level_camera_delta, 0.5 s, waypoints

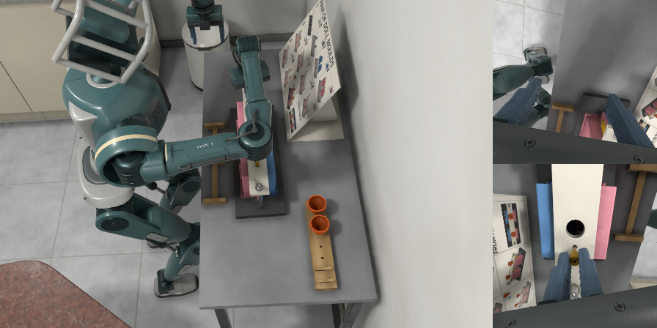R -45 1191 1034, 0 100 0, -95 0 -32, 12. L -183 1136 1238, 0 100 0, 100 0 1, 80. Base. Camera 1378, -4 84 55, 100 5 0

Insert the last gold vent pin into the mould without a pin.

R500506500500500500488 L500500500
